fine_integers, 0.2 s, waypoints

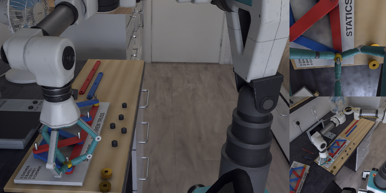R 566 168 22, 0 0 -100, -66 75 0, 15, tips 0 -14 166, 13 7 167, -11 7 167. Base. Camera 495 778 513, -16 -88 -44, -98 19 0
56625,16830,2167,-11001,29386,38,1483,0,-1362,16629,1251,744,16689,-1138,682,16719,0,0,0

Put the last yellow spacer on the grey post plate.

56528,16789,1829,-11006,29380,26,0,0,-1040,16454,704,439,16403,-666,510,16502,0,4,1
